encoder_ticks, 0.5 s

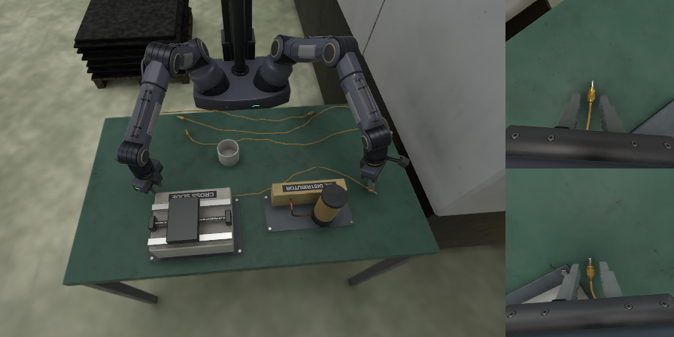R joints -3 55 -33 53 7 70 96, 621 -345 899, 1 0 -100, -91 40 -1, 28. L joints 11 53 -10 51 -26 56 41, 664 448 901, 22 25 -94, 75 -67 0, 28. Torso joints 487. Base. Camera 1095 -37 1785, -51 5 -86, 9 100 0
2012,2671,1676,2656,2132,2848,3139,28,2178,2648,1936,2625,1758,2680,2511,28,487,0,0,2048

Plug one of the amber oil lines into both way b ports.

2016,2681,1674,2664,2137,2833,3153,28,2184,2658,1937,2628,1758,2659,2509,28,487,0,0,2048
